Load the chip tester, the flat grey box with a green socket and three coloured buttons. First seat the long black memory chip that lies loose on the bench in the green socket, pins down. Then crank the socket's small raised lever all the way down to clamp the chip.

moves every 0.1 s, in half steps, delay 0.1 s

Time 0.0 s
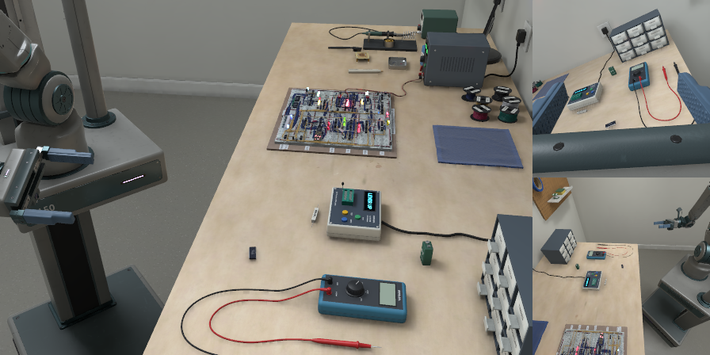C533 R421618437600506494493534406110e362533473

hold
R513510506497496504500
R532524516493488511500
R556540529488480520500
R571554538483474526500
R578560541479470527500
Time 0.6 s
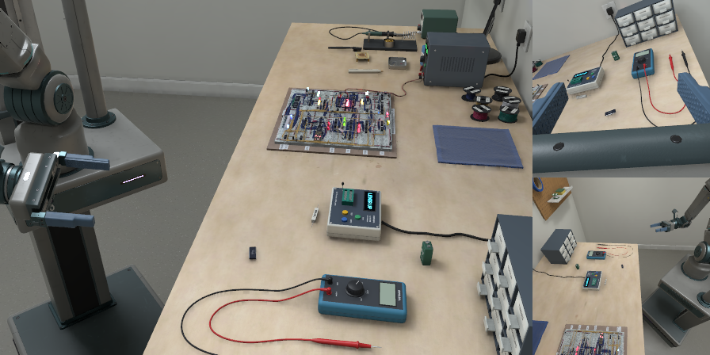C533 R427622440599514502497529404110e365533472

R578562541477468527500
R576560541477468527500
R576560543477466525500
R576560541477466523500
R573560539476466521500
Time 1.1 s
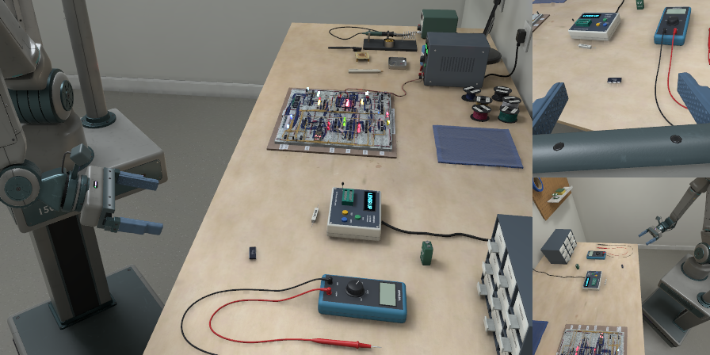C533 R450640452588541526524510403110e378535467

R563550537478472519500
R548538528484478514500
R528522517489486509500
R511510505
hold
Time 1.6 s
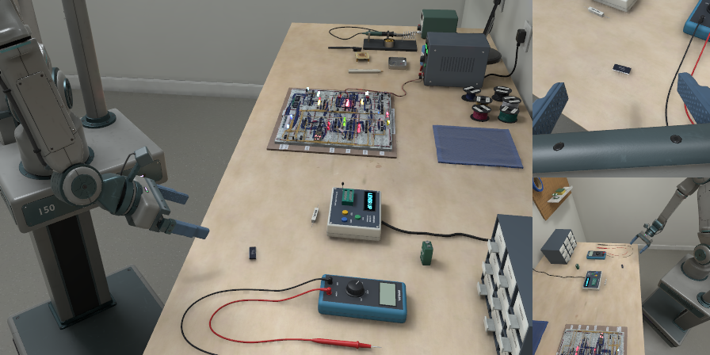C533 R463650459575556535543500410110e390538464

hold
hold
hold
R506502503500486500460
R513504506500472502460
R521508509498458502460
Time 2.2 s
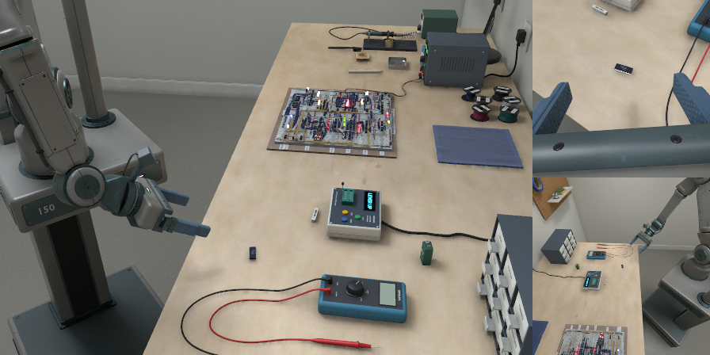C533 R464651459572556540548500412086e391539464

R524510513496450502484
R524512513497446504500
R522514511495444505500
R522512511494444503500
R522512513496444502500
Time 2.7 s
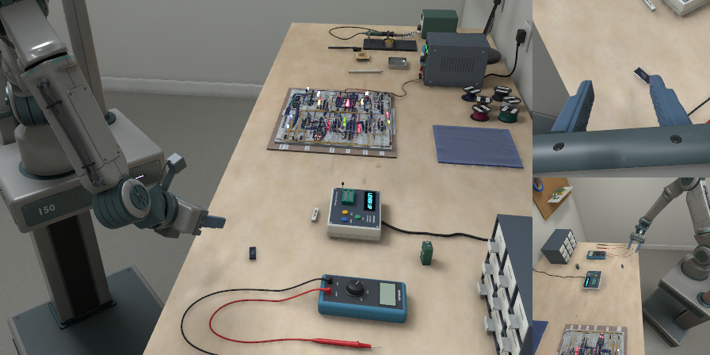C533 R469653462549560563579500439055e402546459

R522512513496446502500
R522514513494446501500
R522512513494444499500
R522512513494444499500
R522514511494444501500
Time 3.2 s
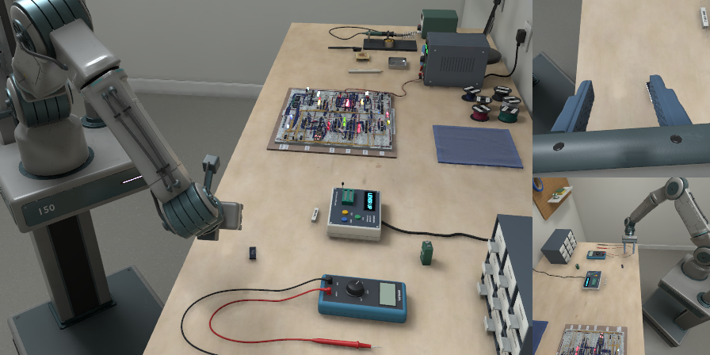C533 R475657465508564576600499490055e418556457

R520514512494446501500
R520514512494446499500
R520514512496444497500
R519514510496444497500
R519516510496444497500
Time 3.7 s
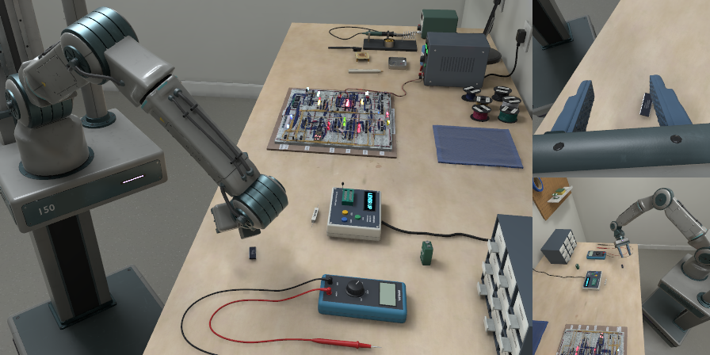C533 R480660468471568567592499540055e433567460

R517516510494446497500
R517516510494446497500
R519516508495444495500
R519516506497444494500
R517518506497444494500
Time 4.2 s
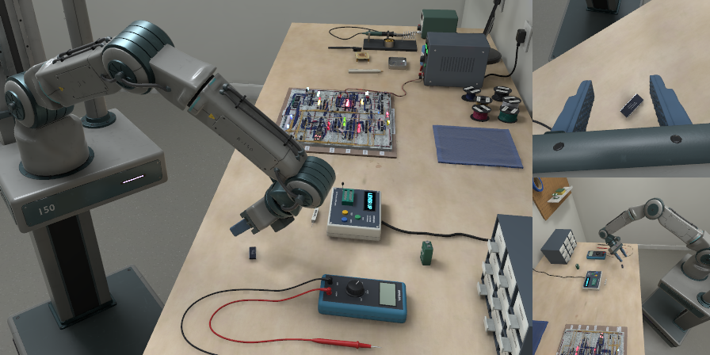C533 R485665470445572543561499579055e446575468

R517518508495444495500
R519518508497444494500
R517518506497446494500
R514516502497454494500
R512512502500462496500
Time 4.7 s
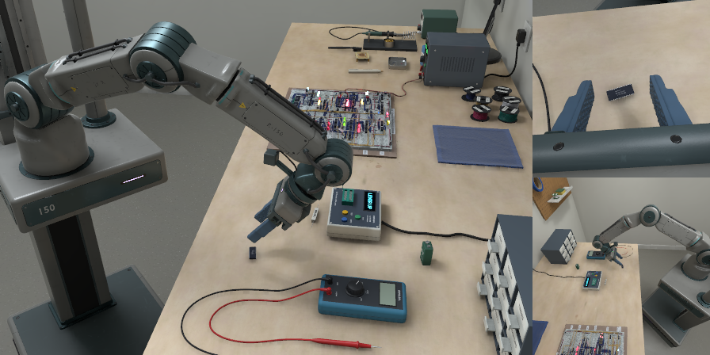C533 R490669471435575511516500599055e454579478

R508510503500472498500
R504508501500482498500
hold
R500500500500498498500
hold
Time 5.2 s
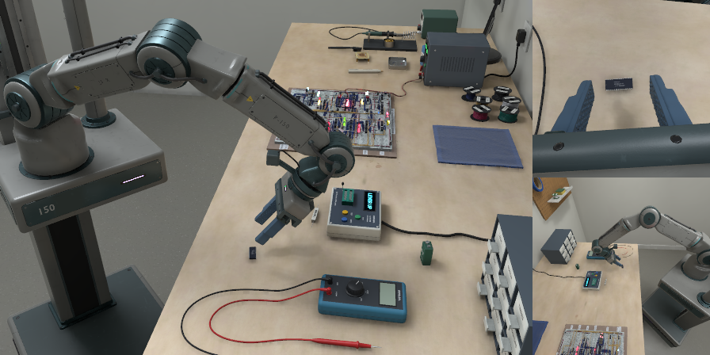C533 R492671472436577499498500600055e456579482

hold
R490514497
R481528494
R475538493498502502500e496512484
R477540495
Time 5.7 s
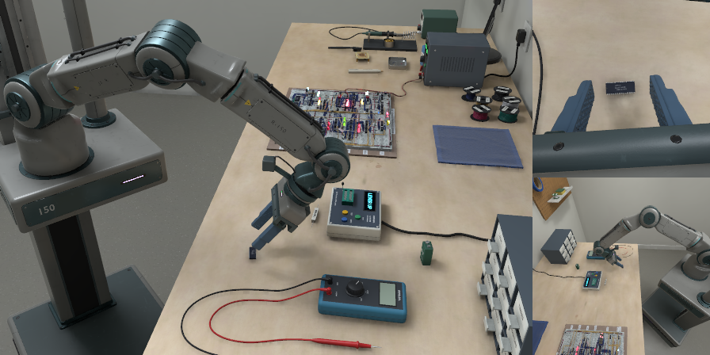C533 R489675471436577499498500600055e456579481

R479538497
R486530498
R492520499
R496512500
R498506500
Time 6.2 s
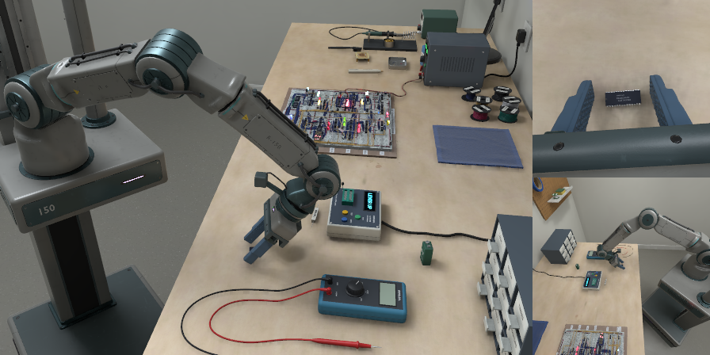C533 R485683470435576499499500600055e456582479

hold
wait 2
R502498500
R502496500
hold
hold
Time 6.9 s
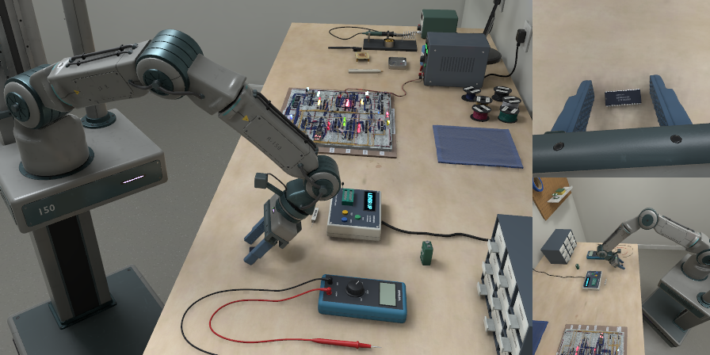C533 R485683470436576499499501600055e456582479

hold
R500500500500500500476
hold
hold
hold
hold
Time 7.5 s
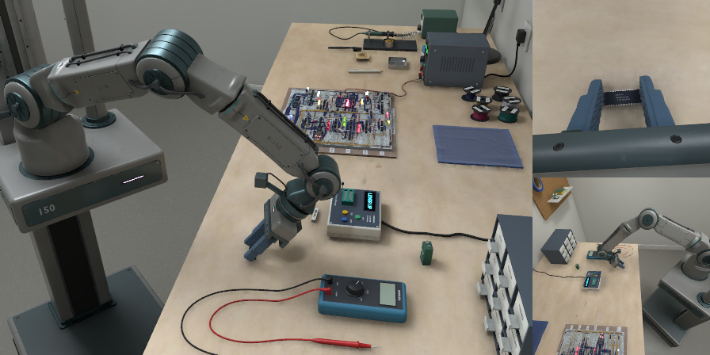C533 R485683470435576499499500600035e456582479

R500500500500500500494
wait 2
R502482504500498500500
R507464505500492500500
R513456508500474498500
R515460510500454500500
R520462516500444500500
R524464517500442500500
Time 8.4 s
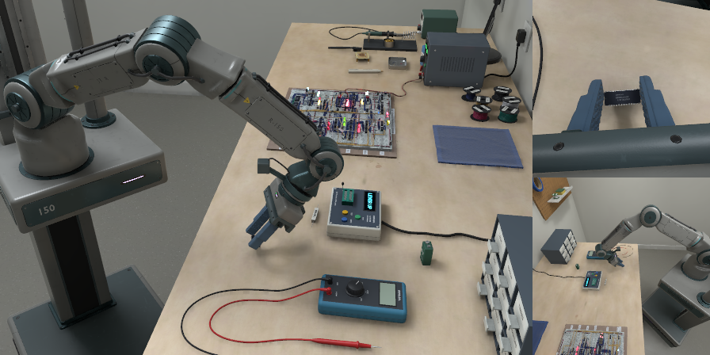C533 R488675472437577487481500598035e456576483

R526468517500442500500
R529472519498442500500
R531476520498442500500
R533478524500442498500
R533480524500444498500
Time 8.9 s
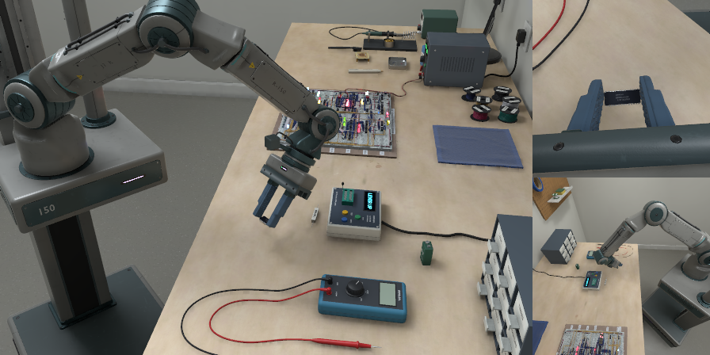C533 R495667477451576457434501575035e455568494

R533482524500444500500
R535484526500442500500e490476517
R537486526500442500500
R537488526500442498500
R538490528500442498500
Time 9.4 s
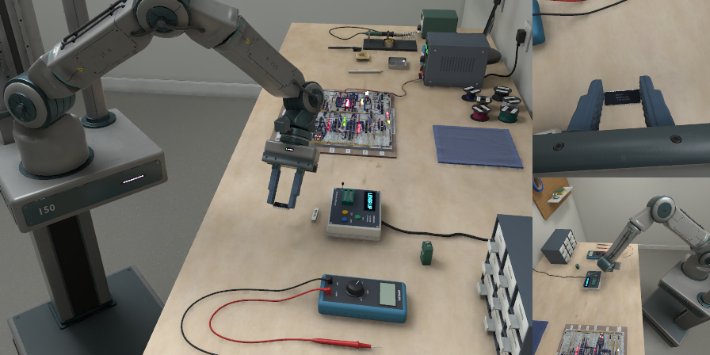C533 R505662483479576438405501532035e453561500

R538490530500442500500
R538492528500444500500
R538496530500444500500
R538496530500442498500
R538496530502442498500
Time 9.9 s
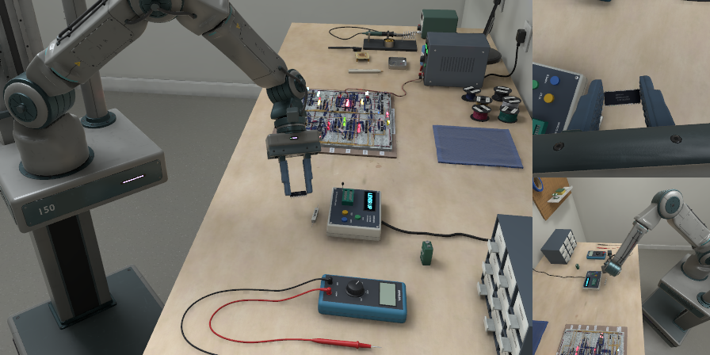C533 R515661491513576436402500481035e449555504

R538498530502444500500
R538502530500444500500
R538504532500442498500
R536504532500442498500e489496479
R536504532502442500500e493500475
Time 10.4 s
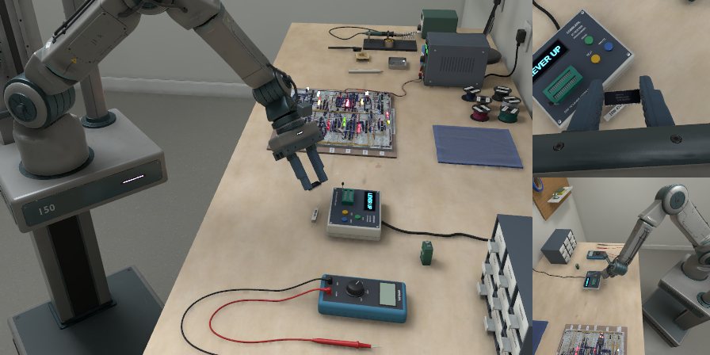C533 R525661499543576451425500434035e446551503

R536506530502442500500
R536508532502444500500
R530510529500452498500
R525508523500460498500
R516506514500470500500
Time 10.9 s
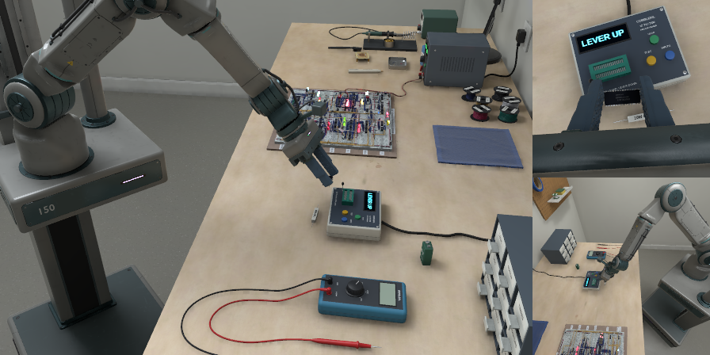C533 R535662507561576477465500406035e445552497

R511502509502482500500
R506500503502492500500
R502500502
hold
hold
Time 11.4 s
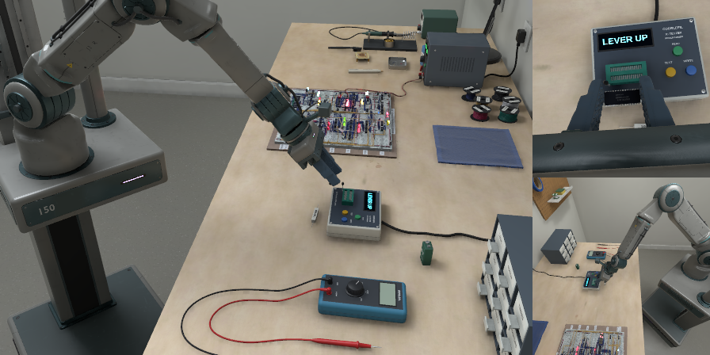C533 R537663509564576487480501402035e445554495

R515502494
R529504488
R536514485500498500500
R535520488
R525522491
R515520494
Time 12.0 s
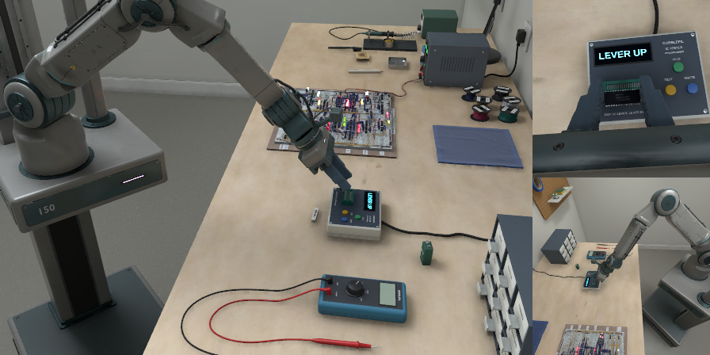C533 R544666506564576488481500402035e449558495

R506516497
R502510498
R500506500
hold
hold
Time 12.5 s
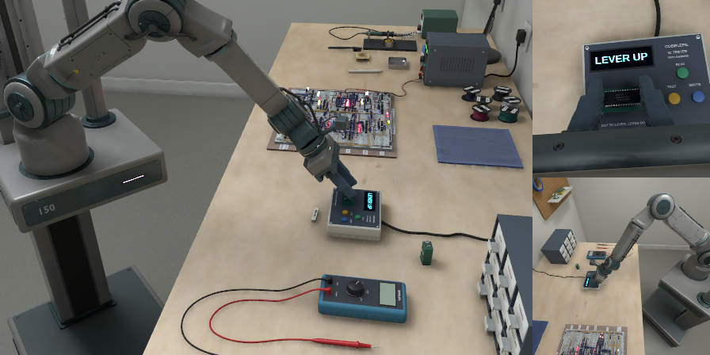C533 R546670506564576488481500402035e451561494

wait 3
R498502500
R498504500
R500506500
R500504500
R500504500
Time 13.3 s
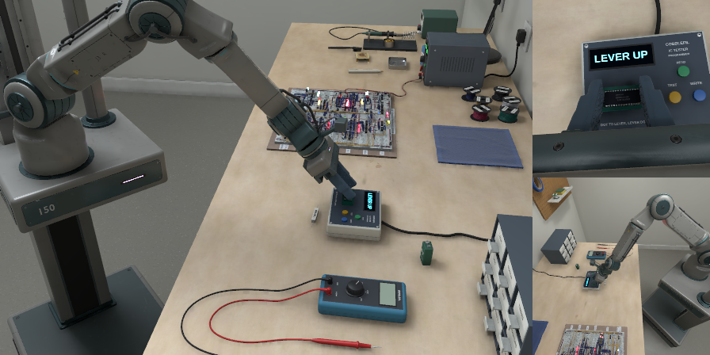C533 R546671506564576488481500402035e452562494

R500504500
hold
hold
R500502500500500500512
hold
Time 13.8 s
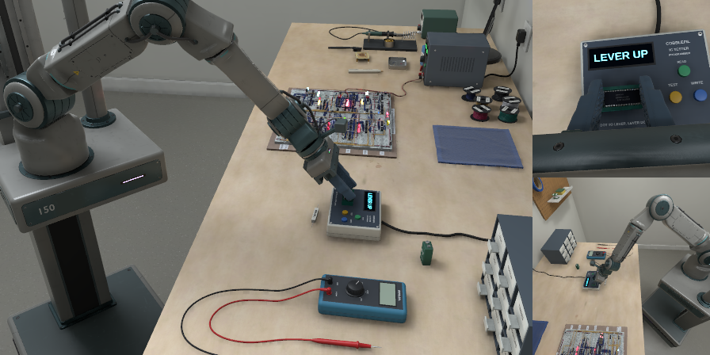C533 R546671506564576488481500402035e452563494

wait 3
R500498500
R500492500
R500484500
R498480500
R496482500
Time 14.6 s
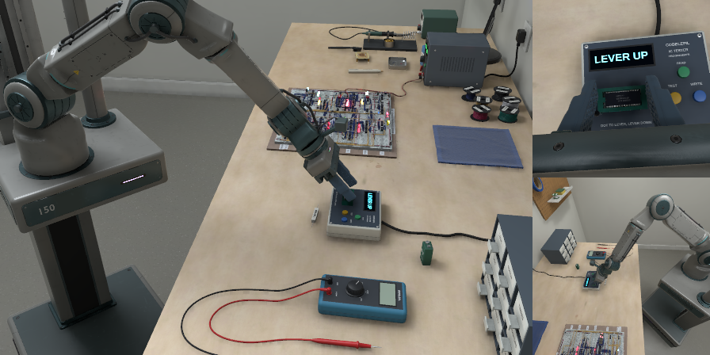C533 R546671506564576488481500402047e451562494

R496488500
hold
R500498498
hold
hold
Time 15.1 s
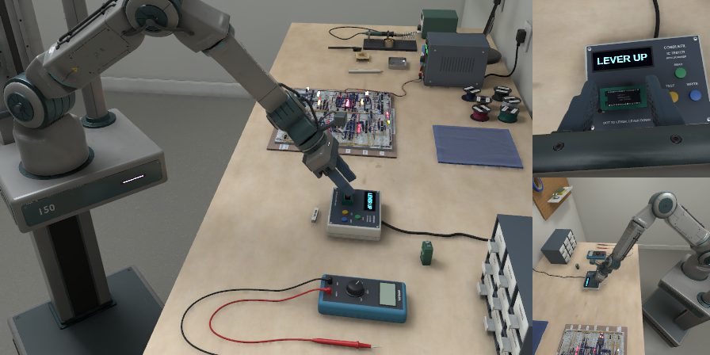C533 R545667506564576488481500402047e450559495

hold
R497496506500500500460
R492492515500500500460
R489492524500500500467
R487494526
R491498523
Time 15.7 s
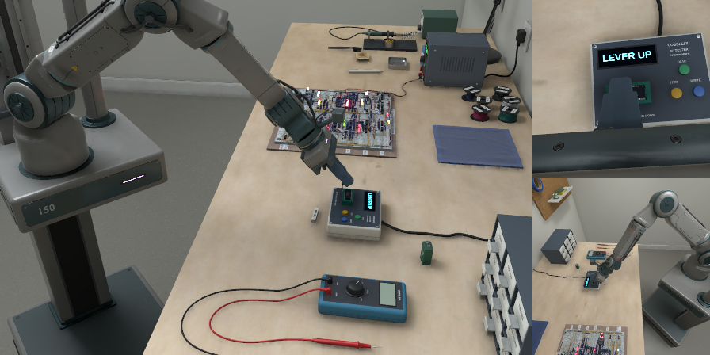C533 R544666508564576488481500402000e449558496

R494502519
R497510510
R498514502
R498514498
R500514500
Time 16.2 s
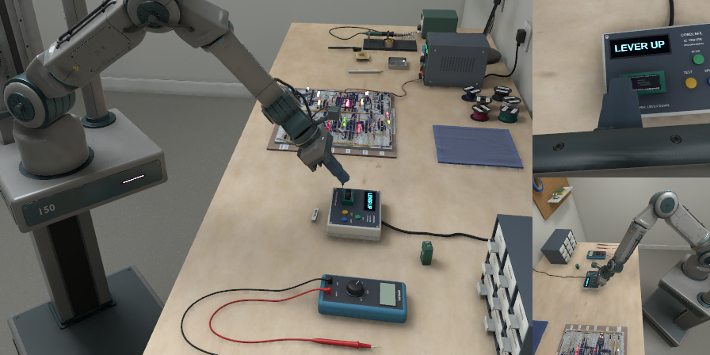C533 R543667512564576488481500402000e450558497

R501514506
R501516512
R502518518
R503520522
R502522518500500504500
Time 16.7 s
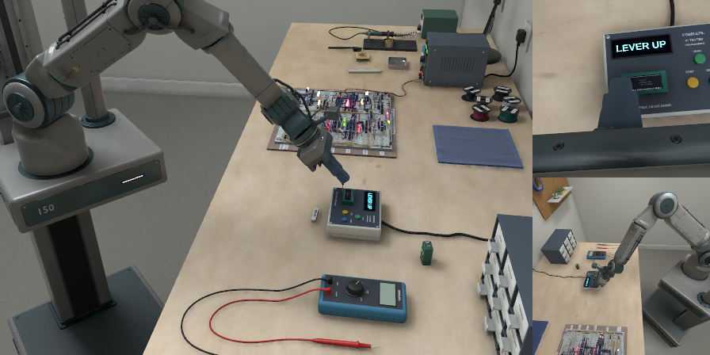C533 R543668513565575487480500402000e451559498

R501522512
R501522506
R500524504
R500524502
R500524500500500502500
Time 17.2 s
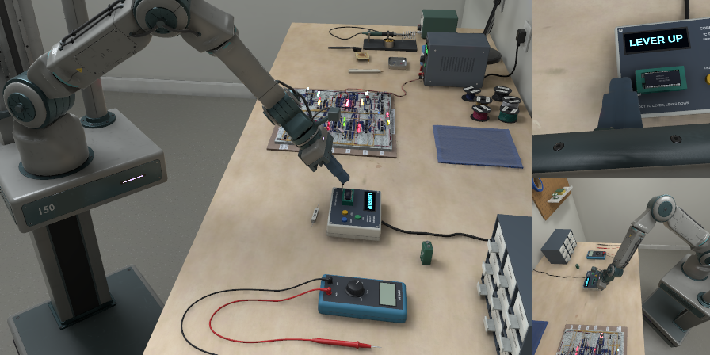C533 R544671517564576487481500402000e453562499

R500520498
R499518494
hold
R500516496
R498502496
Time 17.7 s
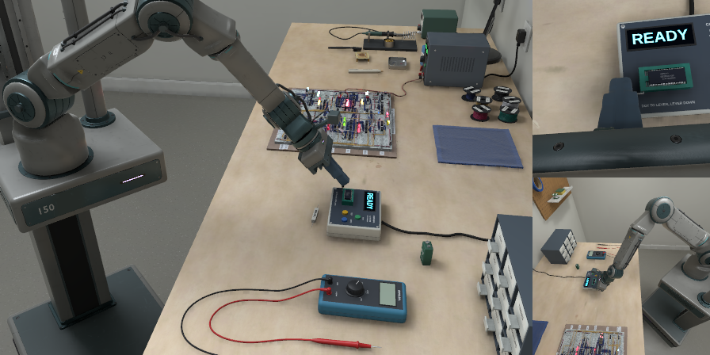C533 R544672518565575487481500402000e454563499

R496486497
R482468498
R466456504
R454462506
R454474506
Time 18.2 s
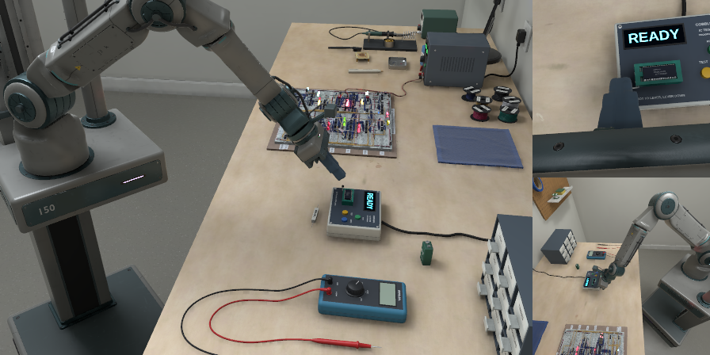C533 R540667518564576487480500402000e450557500

R468486504
hold
hold
hold
R486474502500500496540
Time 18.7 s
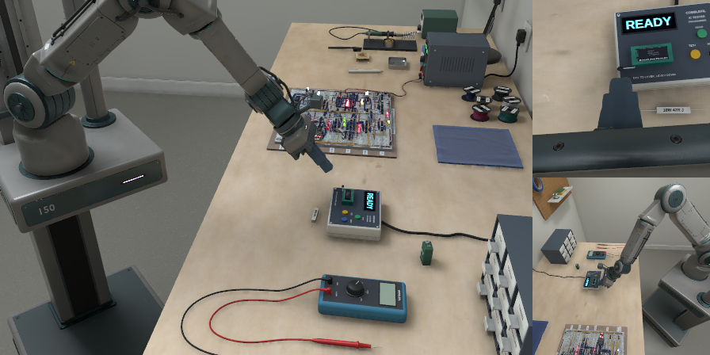C533 R534664518564576487481500402000e446552500

R472448503499500492540
R460428505497500490540
R460428505497500490540
R468438504499500490540
R476456501499500494531
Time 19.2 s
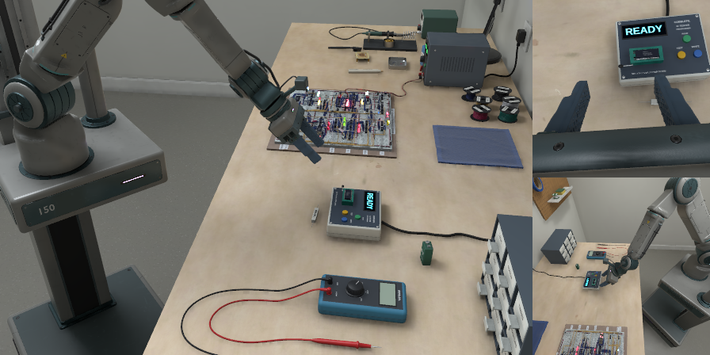C533 R527651520568572486481500402078e436542501

R486478500
hold
R500500500
hold
hold
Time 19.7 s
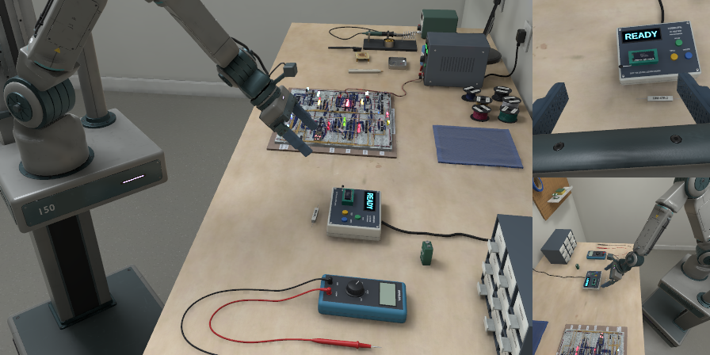C533 R524645520570570486481500402109e430538502

hold
R500500500500500498500
hold
hold
hold
hold
